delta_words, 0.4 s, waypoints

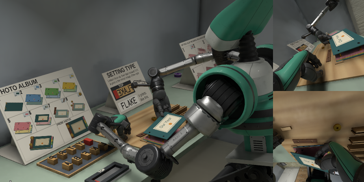R 113 669 1713, 16 18 -97, 13 97 20, 0, tips 15 41 124, 23 53 125, 6 53 124, -10 42 56, -22 41 51. L -41 716 1624, 32 86 40, -27 49 -83, 12, tips 15 -34 124, 21 -61 126, 4 -61 125, -12 -61 122, -28 -64 109. Base. Camera 1522, 0 31 95, 100 0 0

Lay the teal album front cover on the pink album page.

R left 2 down 4 away 1 ccw 1t503524489i498488494m499489494r500500500l501499501 L down 9 near 1 tipaway 0 open 20t497520502i500500500m500500500l500500500 B500500500
